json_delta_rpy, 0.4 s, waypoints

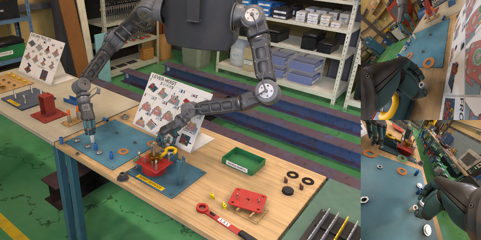R 342 -425 66, 0 1 -100, 73 68 1, 28, tips 15 25 124, 21 68 125, 4 69 125, -12 69 122. L 257 -56 27, -1 1 -100, -38 92 1, 27, tips 15 -26 124, 23 -68 125, 6 -68 125, -10 -40 66. Base. Camera 1636 538 947, -83 -32 -46, -37 93 2

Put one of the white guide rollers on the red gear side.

{"right": {"position": {"x": 0.0, "y": -0.1, "z": 0.0}, "grip": 0.30, "thumb": {"thumb_x": 0.1, "thumb_y": -1.0, "thumb_z": 0.0}, "index": {"index_x": 0.0, "index_y": 0.2, "index_z": -0.3}, "middle": {"middle_x": -0.5, "middle_y": -0.2, "middle_z": 0.0}, "ring": {"ring_x": 0.0, "ring_y": 0.3, "ring_z": 0.1}}, "left": {"position": {"x": -0.3, "y": 0.0, "z": -0.8}, "grip": 0.18, "thumb": {"thumb_x": 0.0, "thumb_y": -5.0, "thumb_z": 0.0}, "index": {"index_x": 0.0, "index_y": 5.0, "index_z": 0.0}, "middle": {"middle_x": 0.0, "middle_y": 5.0, "middle_z": 0.0}, "ring": {"ring_x": 0.0, "ring_y": 0.0, "ring_z": 0.1}}, "base": {"forward": 0.0, "left": -0.1, "turn_left": 0.0}}
